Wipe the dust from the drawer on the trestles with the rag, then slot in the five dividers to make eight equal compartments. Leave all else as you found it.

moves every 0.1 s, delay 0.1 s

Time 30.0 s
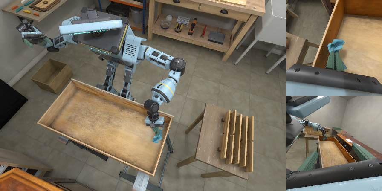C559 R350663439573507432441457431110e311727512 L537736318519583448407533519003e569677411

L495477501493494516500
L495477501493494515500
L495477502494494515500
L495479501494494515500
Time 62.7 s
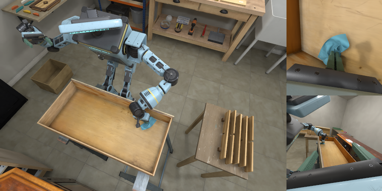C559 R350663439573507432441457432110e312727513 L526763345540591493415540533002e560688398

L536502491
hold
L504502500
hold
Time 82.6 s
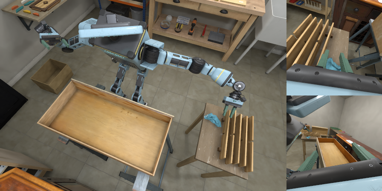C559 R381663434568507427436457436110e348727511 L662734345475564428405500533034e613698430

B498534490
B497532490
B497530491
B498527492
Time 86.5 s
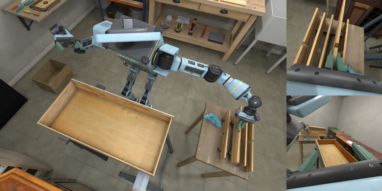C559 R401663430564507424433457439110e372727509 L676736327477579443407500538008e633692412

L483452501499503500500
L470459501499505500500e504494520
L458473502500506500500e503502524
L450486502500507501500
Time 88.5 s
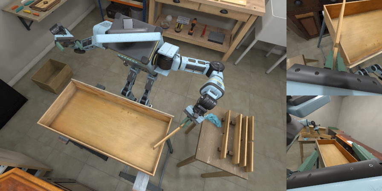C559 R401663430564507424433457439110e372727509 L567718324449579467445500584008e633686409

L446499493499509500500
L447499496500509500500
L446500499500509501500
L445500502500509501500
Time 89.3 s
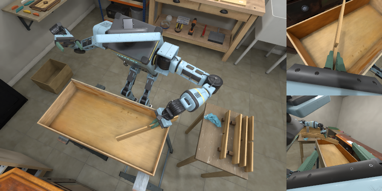C559 R401663430564507424433457439110e372727509 L519718325442579482470500595008e616683376

L448499514500508501500e472493469
L449499516500508500500e469493470
L449500518500508500500
L449499518500509501500
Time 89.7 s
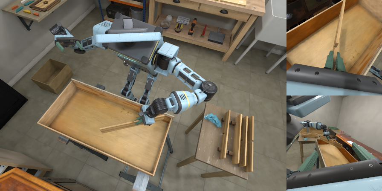C559 R401663430564507424433457439110e372727509 L496718332440579489482500598008e602680363

L449500518500509501500
L449499517500508500500e458495476
L449499516500508500500e454495478
L448499516499509500500e453497481
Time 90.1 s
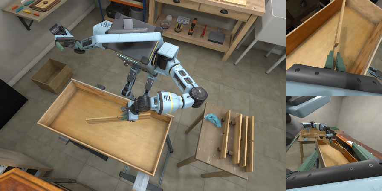C559 R401663430564507424433457439110e372727509 L473718340439579497495500600008e584678352

L448500516500509501500e451498484
L448499515500509501500e452496488
L449500514500510500500
L448498513500510501500
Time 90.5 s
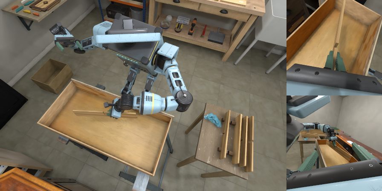C559 R401663430564507424433457439110e372726509 L450717347439579506510500600008e561677347

L448501513500510501500
L448499512500509501500
L448499512500510500500
L448499512500510500500
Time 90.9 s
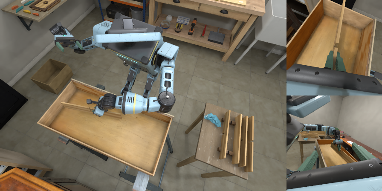C559 R401663430564507424433457439110e372727509 L427718353441579516525499597008e537680347

L451499510499509501500
L456500509499508501500
L471499506500505501500
L487499502500502500500
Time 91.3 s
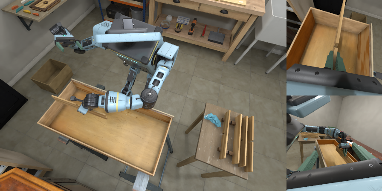C559 R400663430564507424433457439110e372727509 L408718357443579523537500593008e517681353

hold
hold
L501499500500500501500
L500500500
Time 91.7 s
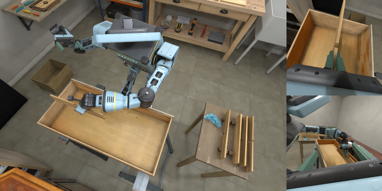C559 R401663430564507424433457439110e372727509 L408718357443579523537500593008e516681354

L500502500
L499510504500501501500
L498519507500501502500
L498529505e502513499
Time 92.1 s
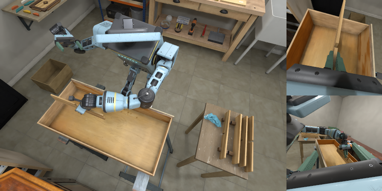C559 R400663430564507424433457439110e372727509 L407722359442578523538500593008e516684354

L500535502
L500537500
L500537499
L500537500
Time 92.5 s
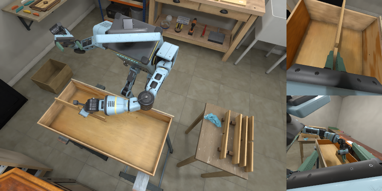C559 R401663430564507424433457439110e372727509 L407738359442578524538500592008e516692354

L500535500
L498527501
L497517501
L498510501
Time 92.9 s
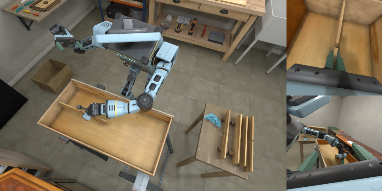C559 R400663430564507424433457439110e372727509 L406750359442578524538501593008e515699356

L499507500
L499504500
hold
hold
L500501501500500500525
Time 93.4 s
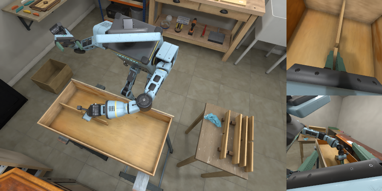C559 R401663430564507424433457439110e372727509 L406752359442578523538501593008e515700356

hold
hold
hold
hold
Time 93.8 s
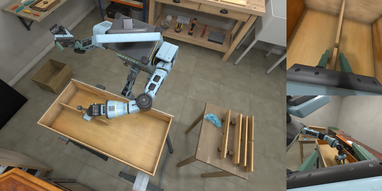C559 R400663430564507424433457439110e372727509 L406752360442578523538501592033e515700356

hold
L500487499
L500465500
L503450500
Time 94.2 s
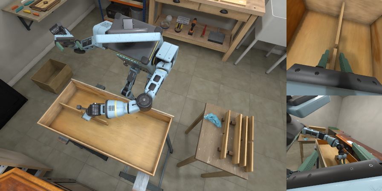C559 R400663430564507424433457439110e372727509 L406746359442578523538501593033e515696355

L508447499500498501500
L520457495500496501500
L535471491500493501500e540478484
L546485487500490501500
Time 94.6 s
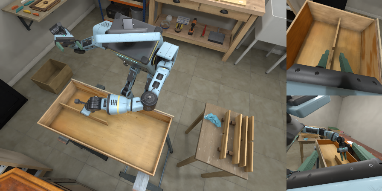C559 R400663430564507424433457439110e372727509 L415727357439577519532502595033e526685350

L551495486500489501500
L552501487500489501500
L551503486500490501500
L551502485500490501500
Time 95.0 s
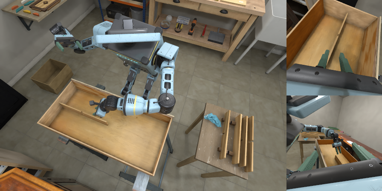C559 R401663430564507424433457439110e372727509 L437726351435576508516502599033e550683346

L552503484500490501500e554498504
L551503484499490501500e554498508
L550502482499491501500e550500511
L551503481500491501500e551502515
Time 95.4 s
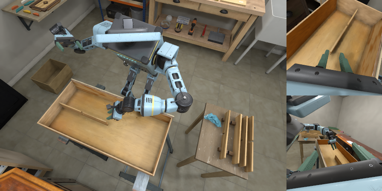C559 R401663430564507424433457439110e372727509 L460727343433575497500504600033e574682349

L551502480500491501500e549502518
L550501480500491501500e545502520
L550503480500492501500e544503523
L550502479500492501500e540502525
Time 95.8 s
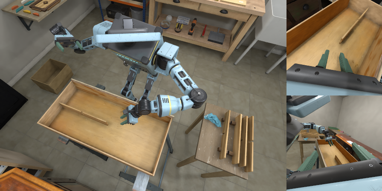C559 R400663430564507424433457439110e372727509 L483728334433573488487504599033e595684358

L549501478500492500500
L550502479500492500500
L551502481500491501500
L552501483499491501500
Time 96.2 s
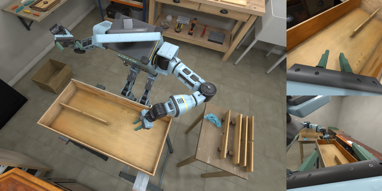C559 R400663430564507424433457439110e372727509 L505729325434572480474503596033e611684370

L552502486499492501500
L553502489500492501500
L553502492500491501500
L553502495499491501500
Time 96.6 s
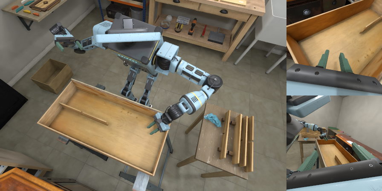C559 R401663430564507424433457439110e372727509 L528729320436571470461504592033e623684385

L554502498499491501500e521500539
L554502502500491501500e519503540
L554502506500491501500
L553501508500491501500
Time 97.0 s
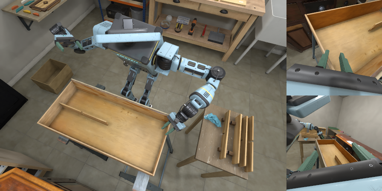C559 R401663430564507424433457439110e372726509 L552730320440569461449504586033e631685404

L553502511500491501500
L553502511499491501500e508503543
L553502511500492501500e505507540
L553502510500492501500e502508535
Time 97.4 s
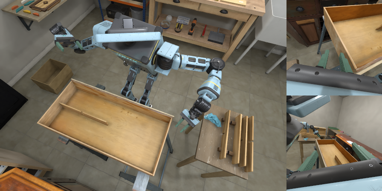C559 R401663430564507424433457439110e372727509 L576730325444568453438503578033e635686422

L553502509500491501500
L553501507500491501500
L554502507500491501500
Re501500500 L555503505499491501500e498509520
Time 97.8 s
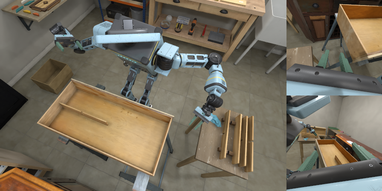C559 R400663430564507424433457439110e371727509 L599731328450567445428502569033e635688435

L555502504499491501500e498512516
L554502503500491501500e499509509
L555502502500491501500
L555503501500491501500
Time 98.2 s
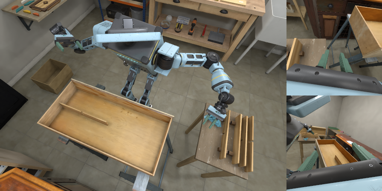C559 R400663430564507424433457439110e372727509 L624732330457566438419502559033e634692440

L555502500500491501500
L554502499500491500500e500507492
L555502499499491500500e500506490
L554502499499491501500e501503485
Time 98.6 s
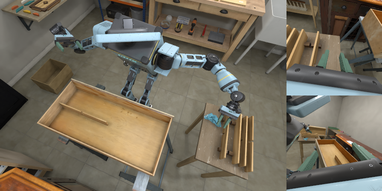C559 R400663430564507424433457439110e372727509 L648733329465565433412501547033e634694436

L550502499500491501500e501502482
L539501499500493501500
L522500500500496500500
L508501500
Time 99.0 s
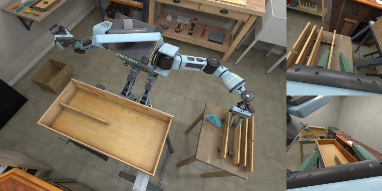C559 R401663430564507424433457439110e372727509 L665733329470564429408499538033e635695430

hold
hold
hold
hold
L501518502507500497500
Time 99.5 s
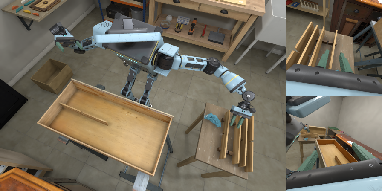C559 R401663430564507424433457439110e372727509 L665733329471565429408500538033e635695430

L501536505514500494500
L501543504513500495500
L501542503509500496500
L501535502505500498500
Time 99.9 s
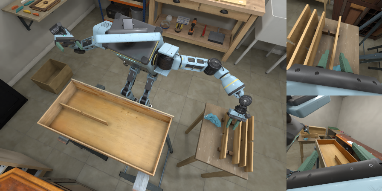C559 R400663430564507424433457439110e372727509 L666750331476578442408500538033e635694425

L500527501e498511494
L500515500e498509498
Le499503500
hold
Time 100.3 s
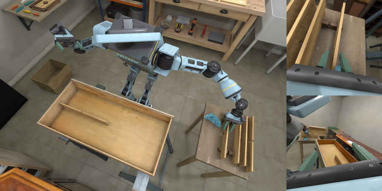C559 R401663430564507424433457439110e372727509 L666758331476579443408500538033e634697423

L500499500500500500466
L500500500
hold
hold
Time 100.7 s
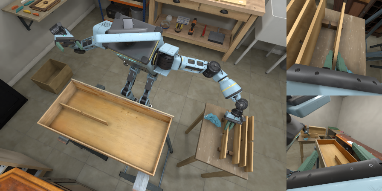C559 R400663430564507424433457439110e372727509 L666758331476579443408500538009e634697423

hold
hold
L500488500
L500474500
L500461500
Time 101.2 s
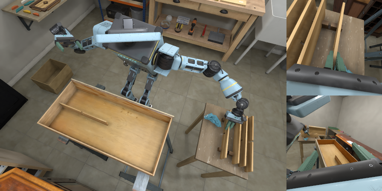C559 R401663430564507424433457439110e372727509 L666753331476579443408500538009e634694424

L500451500e503482508
L499447500e501481507
L496448500e501481506
L486453500e500483511
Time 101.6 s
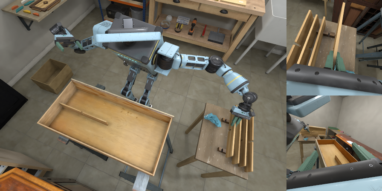C559 R401663430564507424433457439110e372727509 L665730331477579443408500538008e635686427

L474459500500501500500e500485514
L461472499e499488518
L452485499500502500500e499492518
L448493499
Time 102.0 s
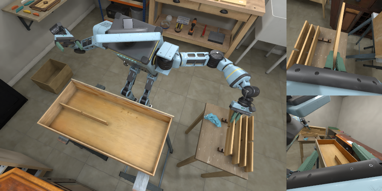C559 R401663430564507424433458439110e372727509 L649718331476579444408500540008e635680434

L447497498499502501500
L446500497
L447500496500502500500
L448500494500502500500e500495496
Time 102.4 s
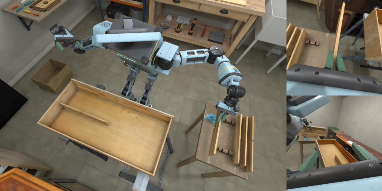C559 R401663430564507424433457439110e372727509 L626717330475579444409500541008e634676438

L448500491500502500500
L448500488500502501500
L448500487500502501500
L449499486
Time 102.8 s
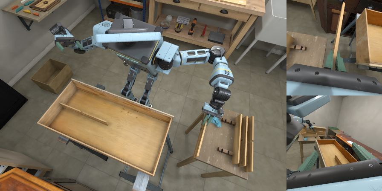C559 R401663430564507424433457439110e372727509 L603718325473579445410500544008e634672431

L449499485499502500500e499499470
L450499483e498503465
L451499482e496504461
L451500482500501500500e494507458
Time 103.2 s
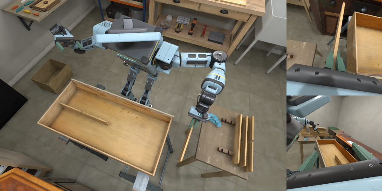C559 R401663430564507424433457439110e372727509 L581718318472579445411500545008e633672416

L451500482
L450499483500502501500
L450499485
L449499488499501500500
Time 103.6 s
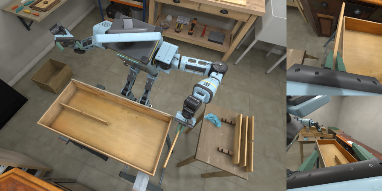C559 R401663430564507424433457439110e372727509 L559718311471579446412500547008e628677396

L448499492499501500500
L447500497
L447500500500501500500
L448500504500502500500
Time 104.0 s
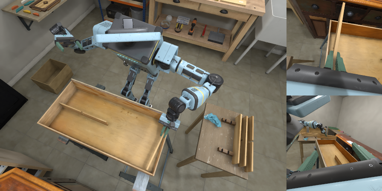C559 R401663430564507424433457439110e372727509 L535718309471579446412500548008e617685378

L448499507
L449499510499501501500e466510468
L448499514499502501500e464508470
L450499517e462508472
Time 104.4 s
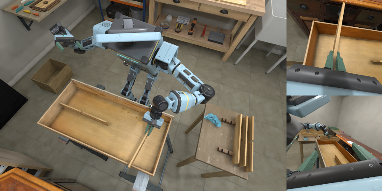C559 R401663430564507424433457439110e372727509 L512718314469579447414500550008e603690363

L451500519500501500500e458508473
L451500520500501500500e457507476
L452500522500502500500e455505479
L453500523e453505482
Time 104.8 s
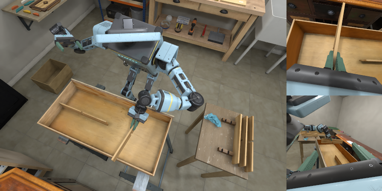C559 R401663430564507424433457439110e372727509 L491718323468579447415500552008e583693353

L453500523e451503484
L453500524500501501500
L452500524500502501500
L453499523
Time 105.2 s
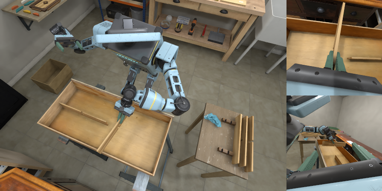C559 R401663430564507424433457439110e372727509 L470718333467579448415500553008e561695347

L452500524500501500500
L453499523500502500500
L453500523
L453500523500502500500e451494508
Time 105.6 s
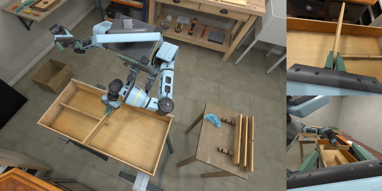C559 R401663430564507424433457439110e372727509 L449718344466579449416500555008e538695348

L452500523
L452499522500502501500
L452500522500502501500
L452499522499502501500
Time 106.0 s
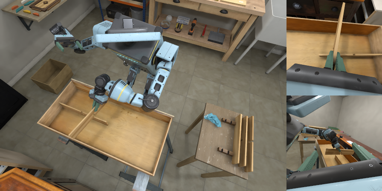C559 R401663430564507424433457439110e372727509 L428718354465579450418500557008e517693354

L452499522499502500500
L454499521500502500500
L459500519500502501500
L474500512
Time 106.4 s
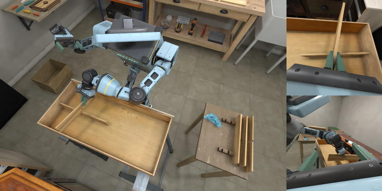C559 R400663430564507424433457439110e372727509 L408718363464579450419500559008e499690365

L488499505
hold
hold
hold
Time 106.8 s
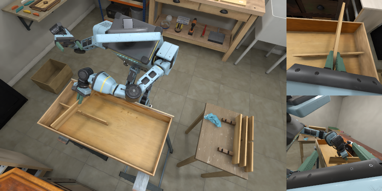C559 R401663430564507424433457439110e372727509 L405718364463579450419500559008e497690367

L500500500
L500501500
L499509501500501499500
L498517501
L498519501
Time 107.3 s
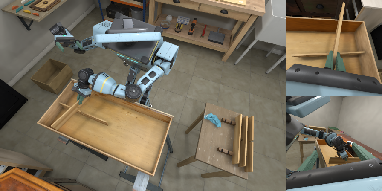C559 R401663430564507424433457439110e372727509 L404722365463579451420500560008e497692367

L500518500
L500514500499498500500
L500510500499496500500
L499506501500494500500
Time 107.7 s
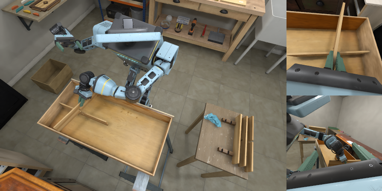C559 R401663430564507424433457439110e372727509 L404728365465579449418501558008e496695368

L499502500500493500500
L499501499500493500500
L499501499500492500500
L500501498500492500500e492495506
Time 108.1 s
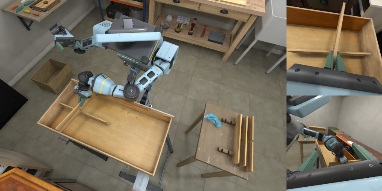C559 R401663430564507424433457439110e372727509 L404729366470579447413501550008e493695371

L499501498499492500500
L500501497499492500500e493492506
L500501497499492500500
L500500496499494500500
